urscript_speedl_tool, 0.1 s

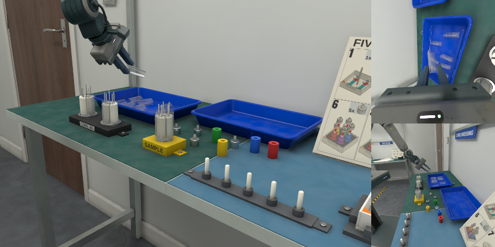R -170 143 960, 38 71 59, -31 70 -64, 21. Base. Camera 304, 1 31 95, 100 -2 0

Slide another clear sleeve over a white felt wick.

speedl(in_tool([-0.086, 0.059, -0.127, 0.07, -0.03, 1.89]), a=5)
rq_move(209)
set_base([0.000, 0.000, 0.00])
